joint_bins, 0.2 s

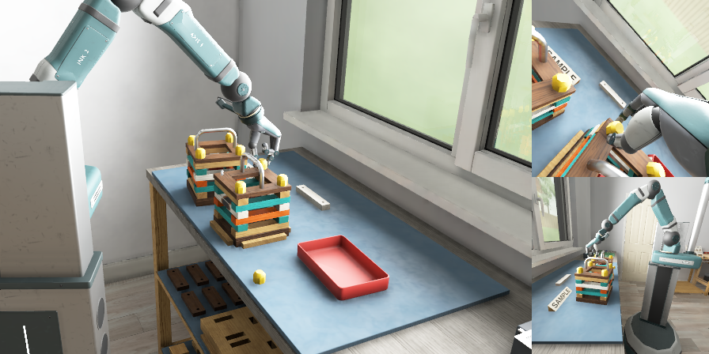R joints 63 28 108 13 -1, 325 -487 176, -6 9 -99, 46 -88 -11, 10, tips 15 28 124, 16 63 124, 6 44 70. Torso joints 663. Base. Camera -1079 -396 714, 92 -7 -38, -6 -100 3

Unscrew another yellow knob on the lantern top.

122 125 135 115 47 0 124 103 140 124 151 140 128 128 129 128 128 128 128
